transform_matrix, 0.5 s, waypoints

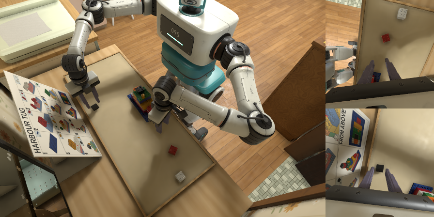R 558 -114 54, 0 0 -100, -100 -3 0, 42. L 388 215 100, -1 0 -100, 96 27 -1, 41. Base. Camera 638 489 816, -36 -40 -84, -77 64 2
right matrix: 0.029 -1.000 0.003 0.558 -1.000 -0.029 0.003 -0.114 -0.003 -0.003 -1.000 0.054; gripper: 0.042
left matrix: -0.275 0.961 -0.008 0.388 0.962 0.275 -0.005 0.215 -0.002 -0.009 -1.000 0.100; gripper: 0.041
base: 0.000 0.000 0.000

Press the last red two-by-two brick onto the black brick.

right matrix: 0.029 -1.000 0.002 0.558 -1.000 -0.029 0.001 -0.115 -0.001 -0.002 -1.000 0.053
left matrix: -0.437 0.899 -0.005 0.402 0.899 0.437 -0.003 0.301 -0.001 -0.006 -1.000 0.063
